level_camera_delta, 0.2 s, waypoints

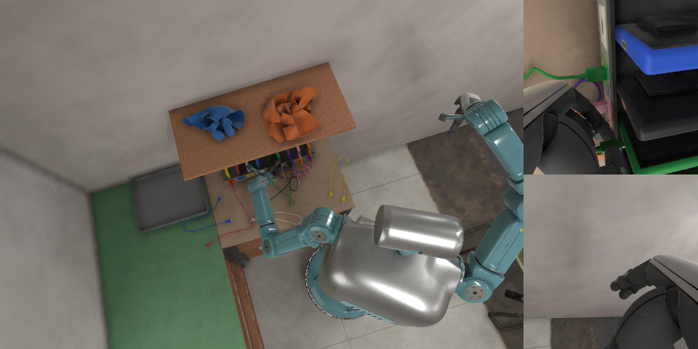R 512 999 515, 0 100 0, 39 0 92, 96, tips 15 -12 123, 21 106 124, 4 106 125. L -48 1558 607, 58 9 81, -2 -99 13, 1, tips 17 -36 106, 18 -58 109, 7 -45 63. Base. Camera 1653, -9 94 33, 100 9 0

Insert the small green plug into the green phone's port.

R499500502500500500500 L498499507500500500499t505483491i504517489m500500500 B500500500
